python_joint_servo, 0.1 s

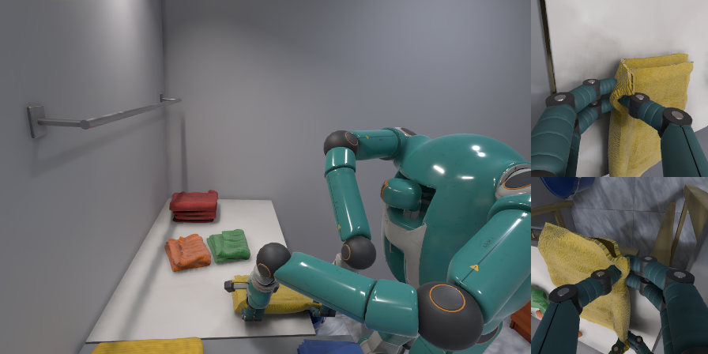R joints 114 -4 -114 76 101 -73 5, 372 72 814, 18 -39 -90, 0 92 -39, 0, tips 0 -5 143, 12 10 145, -12 12 146. L joints 63 40 -56 78 -100 61 -47, 553 75 816, 15 -46 -88, -1 -89 46, 0, tips 0 7 143, 12 -9 145, -12 -8 145. Torso joints 479. Base. Camera 617 697 1356, -13 -95 -29, -99 11 6
right.servo_j([1.982, -0.063, -1.996, 1.331, 1.770, -1.266, 0.087])
right.gripper.move(0.000)
right.move_thumb(0.000, -0.005, 0.143)
right.move_index(0.012, 0.010, 0.145)
right.move_middle(-0.012, 0.012, 0.146)
left.servo_j([1.104, 0.702, -0.979, 1.362, -1.738, 1.068, -0.818])
left.gripper.move(0.000)
left.move_thumb(0.000, 0.007, 0.143)
left.move_index(0.012, -0.009, 0.145)
left.move_middle(-0.012, -0.008, 0.145)
torso.move(0.479)
base.move(0.000, 0.000, 0.000)

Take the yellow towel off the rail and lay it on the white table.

right.servo_j([1.971, -0.085, -1.993, 1.294, 1.770, -1.273, 0.077])
right.move_thumb(0.000, 0.012, 0.133)
right.move_index(0.012, -0.004, 0.139)
right.move_middle(-0.012, -0.005, 0.138)
left.servo_j([1.095, 0.712, -0.976, 1.357, -1.730, 1.066, -0.838])
left.gripper.move(0.001)
left.move_thumb(0.000, -0.009, 0.134)
left.move_index(0.012, 0.005, 0.139)
left.move_middle(-0.012, 0.006, 0.138)
